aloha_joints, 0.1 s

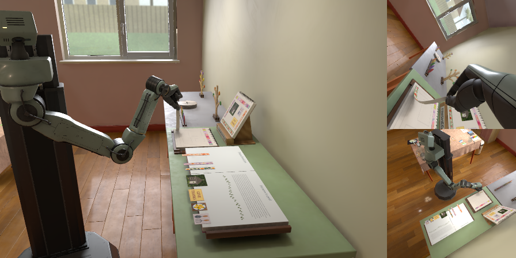R joints -93 49 106 35 -96 -44, -90 669 161, -12 55 -83, -85 37 37, 0, tips 20 48 148, 22 63 150, 8 54 76, -14 52 67. Torso joints 371. Base. Camera 1277 164 559, -86 38 -34, 40 92 1
[-1.625, 0.852, 1.846, 0.612, -1.667, -0.767, 0.00, 0.020, 0.048, 0.148, 0.022, 0.063, 0.150, 0.008, 0.054, 0.076, -0.014, 0.052, 0.067, 0.371, 0.000, 0.000, 0.000]

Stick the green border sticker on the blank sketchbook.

[-1.616, 0.849, 1.850, 0.619, -1.673, -0.768, 0.00, 0.022, 0.057, 0.145, 0.024, 0.054, 0.146, 0.008, 0.053, 0.077, -0.014, 0.052, 0.067, 0.371, 0.000, 0.000, 0.000]
